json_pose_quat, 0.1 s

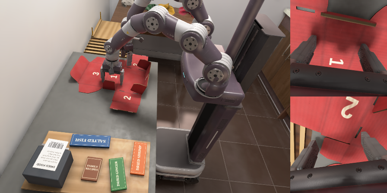R 463 -178 916, -2 2 -100, -46 89 3, 94. L 516 15 895, 0 0 -100, 100 -7 0, 93. Base. Camera 376 850 1636, -5 -71 -71, -99 -5 11
{"right": {"position": [0.463, -0.178, 0.916], "rotation": [0.006, 0.237, -0.971, -0.014], "gripper": 0.094}, "left": {"position": [0.516, 0.015, 0.895], "rotation": [0.001, -0.733, -0.681, -0.001], "gripper": 0.093}, "base": [0.000, 0.000, 0.000]}

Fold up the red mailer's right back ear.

{"right": {"position": [0.493, -0.172, 0.911], "rotation": [0.004, 0.064, -0.998, -0.017]}, "left": {"position": [0.516, 0.015, 0.883], "rotation": [0.004, -0.733, -0.680, -0.001], "gripper": 0.094}}
